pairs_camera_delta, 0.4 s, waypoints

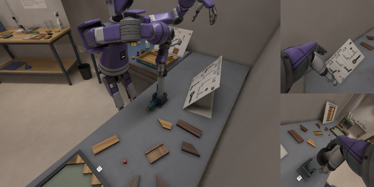R 142 -141 831, 3 74 67, -39 62 -68, 75, tips 15 1 124, 24 92 125, 6 92 125, -10 40 65. L 385 -449 798, 3 74 67, -73 -44 52, 96, tips 15 12 123, 21 -106 124, 4 -106 125, -13 -107 122. Base. Camera 1546, -3 -74 -67

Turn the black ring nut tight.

R: position x=-1 y=+0 z=-1 rotation rx=-1.3 ry=-36.2 rz=-32.9 grip=+1 thumb thumb_x=+0 thumb_y=+0 thumb_z=+0 index index_x=+0 index_y=+0 index_z=+0 middle middle_x=+0 middle_y=+0 middle_z=+0 ring ring_x=+0 ring_y=+0 ring_z=+0 | L: position x=+1 y=+1 z=+0 rotation rx=+0.0 ry=-0.1 rz=+0.0 | base forward=-1 left=+0 turn_left=+0.0
